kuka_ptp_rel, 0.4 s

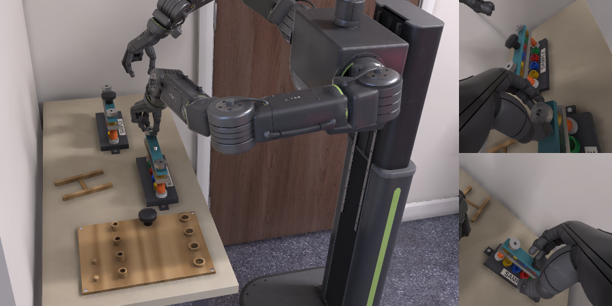R joints 126 75 -123 121 -110 61 -129, 494 -310 214, 0 0 -100, 100 0 0, 35, tips 13 15 104, 20 63 105, 5 63 105, -8 34 55, -18 33 50. L joints 82 4 -94 82 70 -50 21, 493 -172 107, 0 0 -100, -45 89 0, 26, tips 13 -19 105, 20 -58 106, 5 -57 105, -9 -33 56, -18 -33 50. Torso joints 706. Base. Camera 666 1125 856, -25 -81 -53, -96 27 4

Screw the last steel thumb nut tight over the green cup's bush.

R: GRIP(35.0)
L: PTP_REL {A1 -0.01, A2 0.04, A3 0.02, A4 0.06, A5 -0.02, A6 -0.01, A7 0.01}
L: GRIP(6.9)
L: SET_thumb({thumb_x 4.0, thumb_y -34.9, thumb_z -13.0})
L: SET_index({index_x -2.8, index_y 14.7, index_z -5.8})
L: SET_middle({middle_x -1.0, middle_y 11.5, middle_z -6.7})
L: SET_ring({ring_x 0.0, ring_y 0.0, ring_z -3.1})
L: SET_little({little_x 0.9, little_y -0.5, little_z -1.9})
